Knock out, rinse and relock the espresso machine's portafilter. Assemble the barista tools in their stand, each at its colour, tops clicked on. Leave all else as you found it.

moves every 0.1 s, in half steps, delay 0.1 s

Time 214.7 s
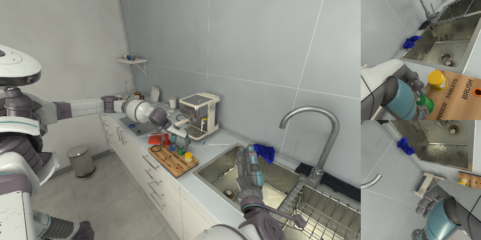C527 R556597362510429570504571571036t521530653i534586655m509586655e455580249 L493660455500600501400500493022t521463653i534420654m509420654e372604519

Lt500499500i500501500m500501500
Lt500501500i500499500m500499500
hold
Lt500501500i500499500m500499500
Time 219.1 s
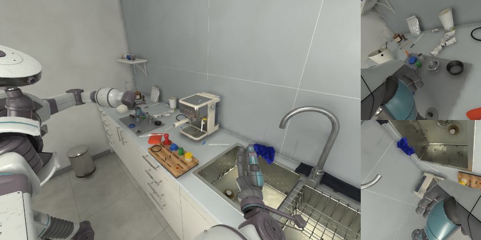C527 R556597362511430570504571570036t521530653i534586655m509586655e455581249 L408650543500600500519500402078t521491654i534393654m509392655e302594539

L402550599502444501500e448508492
L409552591500448500500e454510492
L421546580500456500500e462508493
L449536554501472503500
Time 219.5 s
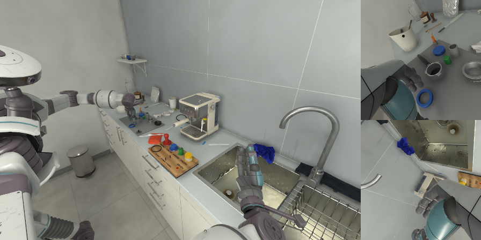C527 R556597362510430570504571571036t521530653i534586655m509586655e455581249 L389661563500600499554499416078t521491654i534393654m509392655e291596538

L476524526502486501500
hold
L500504500
hold
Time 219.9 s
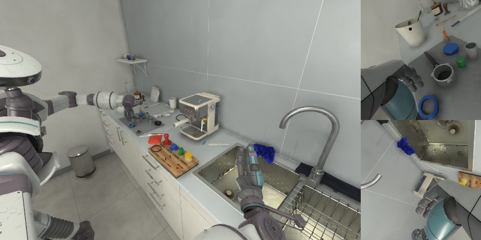C527 R556597362510430570504571571036t521530653i534586655m509586655e455581249 L384665568500600500562500422078t521491654i534393654m509392655e288597537

hold
L500512500499500502500t500499500i500502500m500502500
L500524500t500495500i500506500m500505500
L502532501
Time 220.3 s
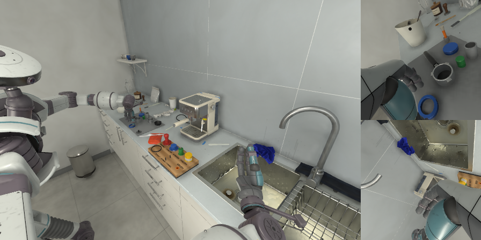C527 R556597362510429570504571571036t521530653i534586655m509586655e455581249 L384666568499600500562500422077t521491654i534394654m509393655e288597537

L502530501i500506500m500505500
L500524500t500497500i500505500m500505500
L500518500t500497500i500505500m500505500
L500508500t500497500i500505500m500505500
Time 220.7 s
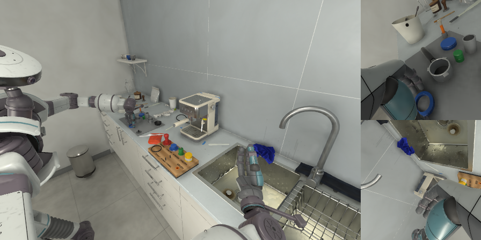C527 R556597362510430570504571571036t521530653i534586655m509586655e455581249 L384672568499600499562500422065t521486654i534401654m509400655e289600537

Lt500496500i500505500m500505500
Lt500496500i500505500m500505500
L500502500t500496500i500505500m500505500
Lt500495500i500505500m501505500
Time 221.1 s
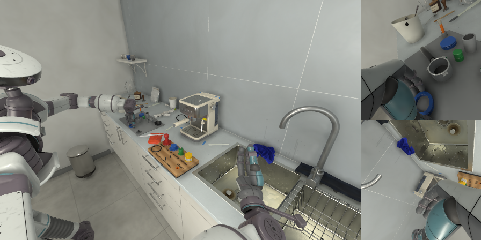C527 R556597362510429570504571571036t521530653i534586655m509586655e455581249 L384673568499600500562500422056t521483654i534407654m509406655e289600537

L497502503i500505500m501505500
L485502520t500499500i499500500m500505500
L470502538t500496499i500501499m500501499
L459502549t501491499i500501500m500501499e469484498
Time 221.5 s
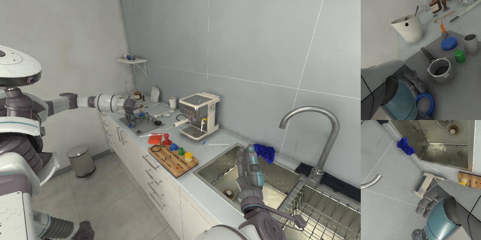C527 R556597362510429570504571571036t521530653i534586655m509586655e455581249 L382673570499600500562500422053t521484654i533410655m509411655e288600537

L459502551t501487499i500504500m500502499
L459500551
L459502549t500488499i499505499m500505499
L459502549
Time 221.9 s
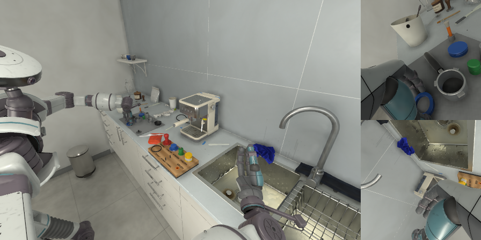C527 R556597362510429570504571571036t521530653i534586655m509586655e455581249 L374672581499600499562500422051t522481653i534410655m509409654e282597536

L459502549
L459502551t501489499
L459502549e479488495
L459502549e479486495
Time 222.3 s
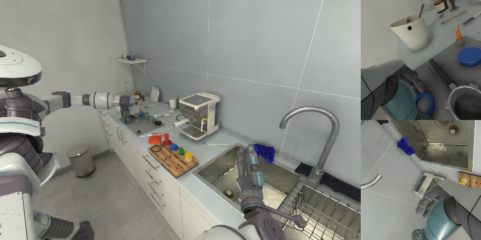C527 R556597362510429570504571571036t521530653i534586655m509586655e455581249 L366673590499600499562500422050t521481653i534411654m509410654e277596535

L459502551
L461504550
L459502549t501492499i500501500m500501500
L459504551
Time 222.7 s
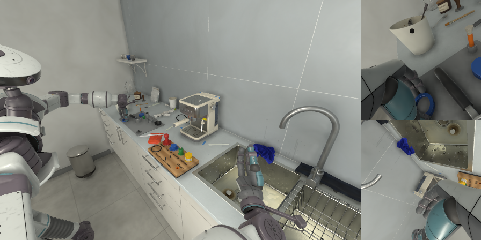C527 R556597362510429570504571571036t521530653i534586655m509586655e455580249 L359672600499600499562499422050t521481653i533412654m509411654e273594534

L459504551
L461502552
L462502548
L477502530
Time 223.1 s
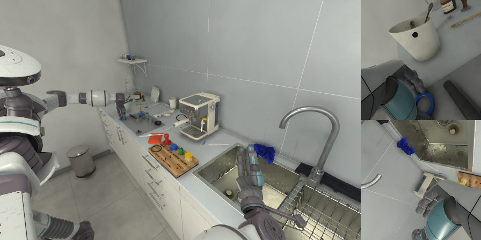C527 R556597362510429570504571571036t521530653i534586655m509586655e455580249 L350672611499600499562500422050t522481653i534411654m509410654e270593533

L490502511
hold
hold
hold
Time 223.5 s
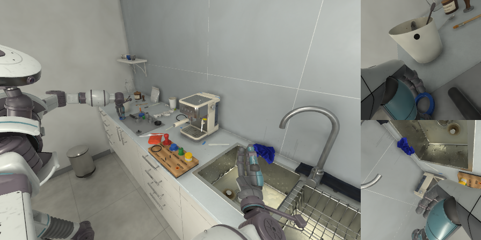C527 R556597362510429570504571571036t521530653i534586655m509586655e455580249 L348672613499600499562500422050t522481653i534411654m509410655e269593533

Lt500496500
Lt500499500i500501500m500501500
Lt500501500i500499500m500499500
hold
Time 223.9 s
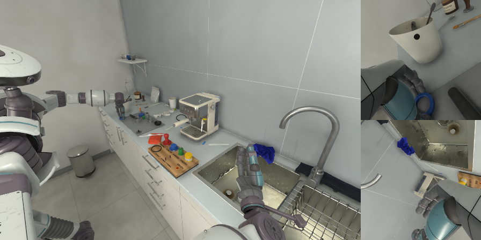C527 R556597362510429570504571571036t521530653i534586655m509586655e455580249 L348672613499600500562500422051t522482653i534410654m509410655e269593533

Lt500501500i500498500m500498500
Lt500501500
Lt500504500i500495500m500495500
Lt500505500i500493500m500493500
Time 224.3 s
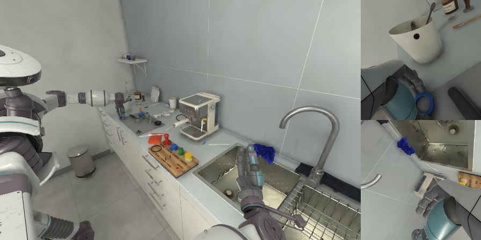C527 R556597362510429570504571571036t521530653i534586655m509586655e455580249 L348673613499600499562500422055t521483653i534408655m509407655e269593533

Lt500503500
Lt500499500i500496500
L501502498499500497500t500497500
L501508496494500494500
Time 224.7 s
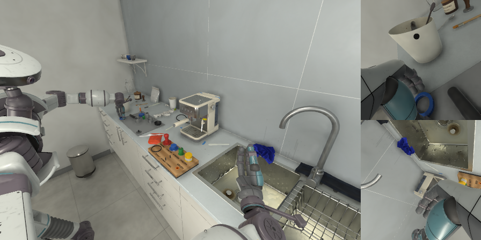C527 R556597362510429570504571571036t521530653i534586655m509586655e455580249 L348673613499600499562500422064t521486653i534401655m509401655e269593533

L501510496493500491500
L501508496
hold
hold
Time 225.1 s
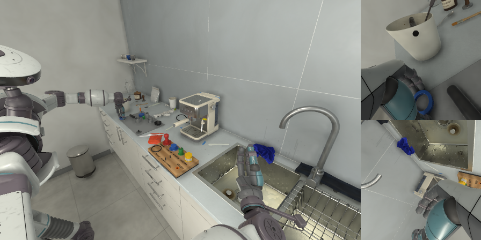C527 R556597362510429570504571571036t521530653i534586655m509586655e455580249 L349673612504600496562494422061t522482653i534401655m509401655e268593533

hold
Lt499499500i500502500m500502500
Lt499496500i500505500m500505500
Lm500505500
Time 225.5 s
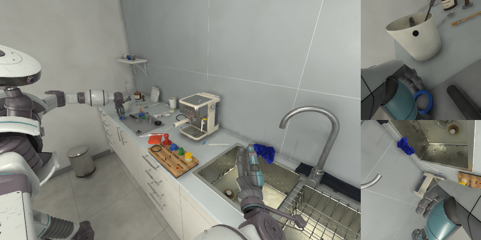C527 R556597362510429570504571571036t521530653i534586655m509586655e455580249 L349673612504600496562494422059t522481653i534402655m509402655e268593533

Lt499496500i500505500m500505500
Lt500496500i500505500m500506500
Lt500501500i500505500m500501500
Lt500497500i499500500m500501499
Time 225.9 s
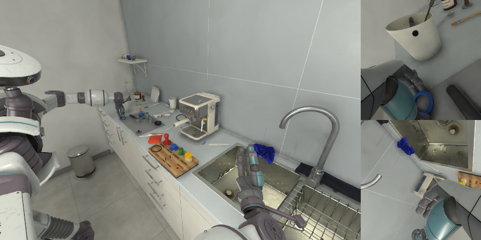C527 R556597362510429570504571571036t521530653i534586655m509586655e455580249 L349673612504600496562494422053t522480653i534407655m509407655e268593533

Lt500493500i499501500m500502499
Lt500489499i499502500m500504499
Li500503499
Lt500489499i500505499m500505499
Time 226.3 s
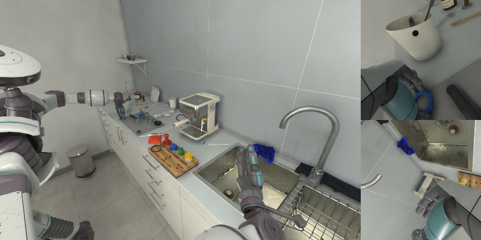C527 R556597362510429570504571571036t521530653i534586655m509586655e455580249 L349673612504600496562494422052t522480653i533407655m509407654e268593533

L499506502i500505499m500506499
hold
hold
hold
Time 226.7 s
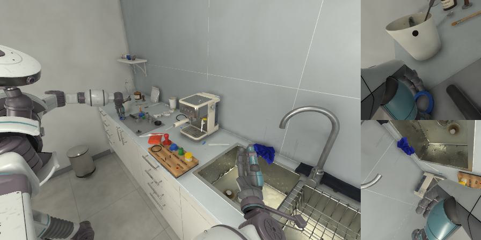C527 R556597362510429570504571571036t521530653i534586655m509586655e455580249 L349673612504600495562494422051t522480653i534408654m509408654e268593533

hold
hold
hold
L503502499499502502500
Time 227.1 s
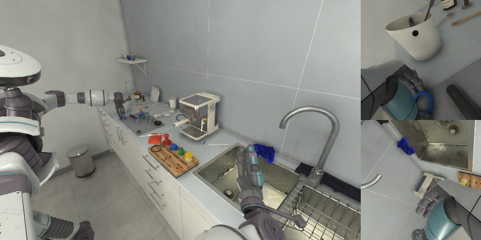C527 R556597362510429570504571571036t521530653i534586655m509586655e455580249 L349673612504600495562494422051t522480653i534408654m509408655e268593533

L519482481499510502500e497488501
L540460459502518501500e492484499
L566442432502530501500e492482499
L585440409500538500500e497484501
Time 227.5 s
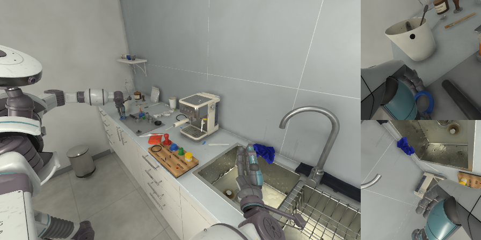C527 R556597363510430570504571571036t521530653i534586655m509586655e455581249 L354668607504600495555494417051t522479654i534408654m509408655e267591533

L595446398500544500500
L597450398498546499500t500492499i500505500m500505499
L598454401498546499500t500495499i500505500m500504500
L589462408497542501500t499502501i500500501m500501501
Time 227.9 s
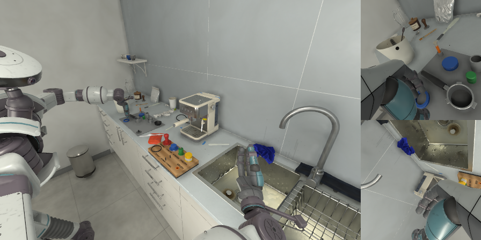C527 R556597362510429570504571571036t521530653i534586655m509586655e455581249 L373657586502600495527495404034t522468652i533414654m509414653e267589533

L556480441498526499500t499500501i500502501m500503501
Lt499499501i500504501m500504501
L500502500498500499500t500496500m500505500
Lt500495500i500507500m500505500
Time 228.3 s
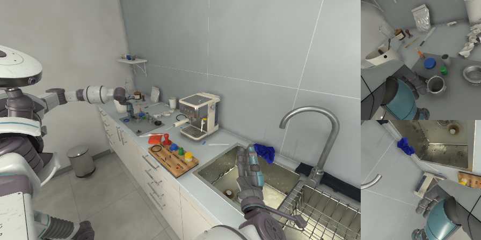C527 R556597362510429570504571571036t521530653i534586655m509586655e455581249 L383653576501600494512494401029t521467653i533417655m509418655e271590534

Lt500496500i500507499m500505500
Lt500496500i500507499m500505500
L500500500t500496500i500506500m500505500
L500500500t500496500i500505500m500505500
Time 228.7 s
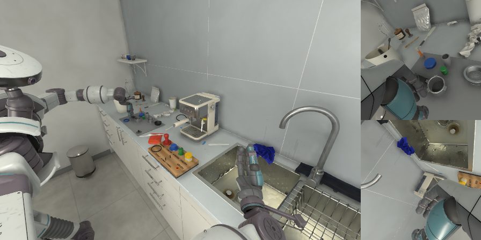C527 R556597362510429570504571571036t521530653i534586655m509586655e455581249 L383653576501600494512494401017t522462653i533425654m509424655e271590534

L500500500t500496500i500505500m500505500
Lt500496500i500506500m500505500
Lt500496500i500505500m500505500
Lt500495500i500505500m500505500
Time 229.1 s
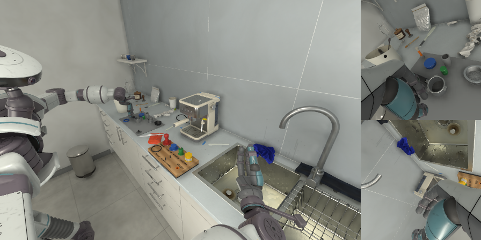C527 R556597362510429570504571571036t521530653i534586655m509586655e455581249 L383653576501600494512494401006t522458653i534432655m509430655e271590534

L497502501t499500500i500494500m500496500
L491504507500494500500t500505500i500490500m500491500
L485508514502488501500t500509500i500485500m500487500
L483510517502486501500t500511500i500487500m500488500
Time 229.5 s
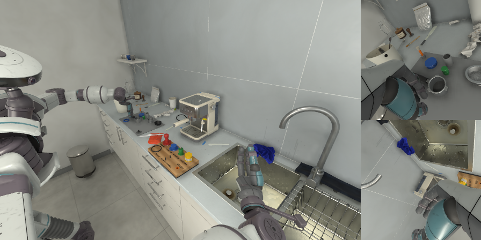C527 R556597362510429570504571571036t521530653i534586655m509586655e455581249 L382654577501600494514494401011t521458653i534427655m509427655e271590534

L483512517502486501500t500512500i500488500m500488500
L483510519502486501500t500512500i500489500m500489500
L483510517502486501500t500512500i500489500m500489500
L483510517501486503500t500511500i500489500m500489500
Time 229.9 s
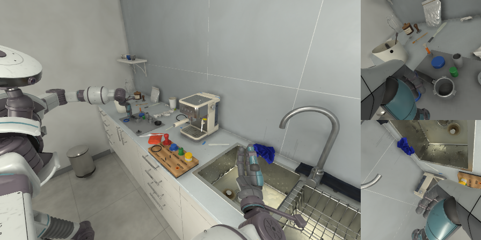C527 R556597362510430570504571571036t521530653i534586655m509586655e455581249 L378656581501600496524495403040t521472653i534411655m509412655e271590534

L481510517501486503500t500511500i500489500m500489500
L483510517502486501500t500511500i500489500m500489500
L483510517502486501500t500511500i500490500m500489500
L481512517502486501500t500508500
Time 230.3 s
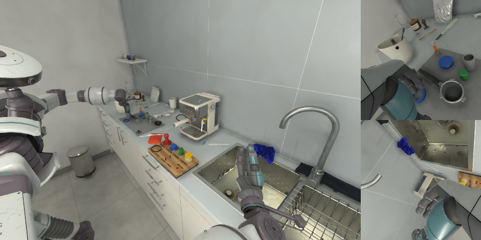C527 R556597362510430570504571571036t521530653i534586655m509586655e455581249 L375658585501600497534497406068t521486653i534397655m509398655e271591534

L481512517502486501500
L483510517502486501500
L483508517502486501500
L483510517501486503500
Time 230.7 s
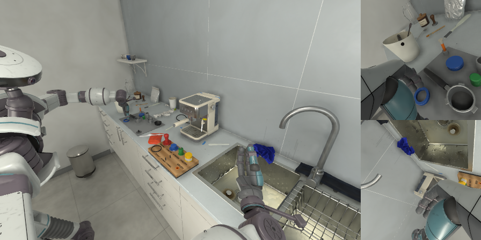C527 R556597362510430570504571571036t521530653i534586655m509586655e455581249 L371660588501600498543498410079t521491653i534393655m509392655e271592534

L483512517501486503500
L483510517502486501500
L481510519502486501500
L481510517502488501500e504496501
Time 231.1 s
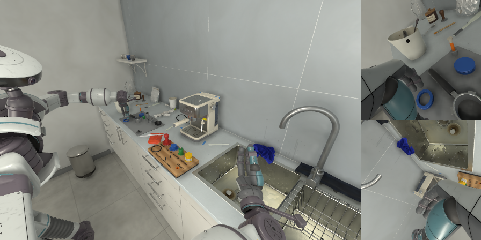C527 R556597362510430570504571571036t521530653i534586655m509586655e455581249 L367662592500600499552499415079t521492653i534393655m509392655e272593534

L483510517502486501500
L483510517502486501500
L484510516501488503500
L490506511
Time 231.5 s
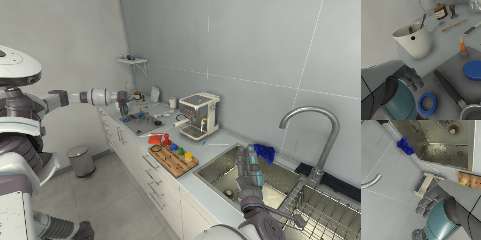C527 R556597362510430570504571571036t521530653i534586655m509586655e455581249 L364665596500600500560500420079t521492653i534393655m509392655e273593534

L496502505500496500500
hold
hold
hold
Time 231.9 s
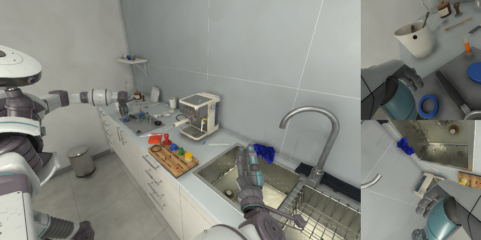C527 R556597362510429570504571571036t521530653i534586655m509586655e455581249 L363665597500600500562500422079t521492653i534393655m509392655e274593534

hold
hold
L498500499
hold
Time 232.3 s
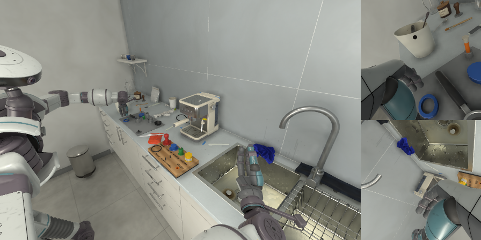C527 R556597362510429570504571571036t521530653i534586655m509586655e455581249 L363665597500600500562500422079t521492653i534393655m509392655e274593534

hold
hold
L501512503500502500500t500497500i500501500m500502500
L502524505t500494500i500504500m500505500
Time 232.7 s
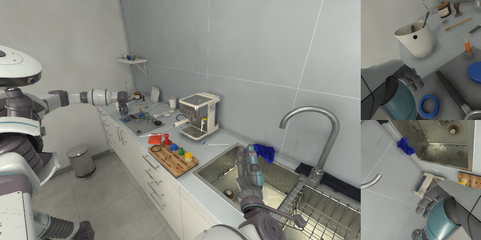C527 R556597362510429570504571571036t521530653i534586655m509586655e455581249 L363665597500600500562500422079t521491653i534393655m509392655e273593534

L501532504
L501530504t500495500i500504500m500505500
L499524502t500496500i500504500m500505500
L501518498i500505500m500505500
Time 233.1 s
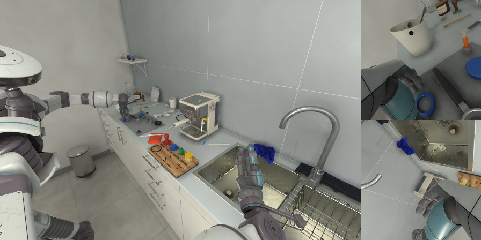C527 R556597362510430570504571571036t521530653i534586655m509586655e455581249 L363671598499600500562500421067t521485653i534397655m509398655e274595534

L501510498t500497500i500505500m500505500
Lt500497500i500505500m500505500
Lt500496500i500505500m500505500
Lt500496500i500505500m500505500
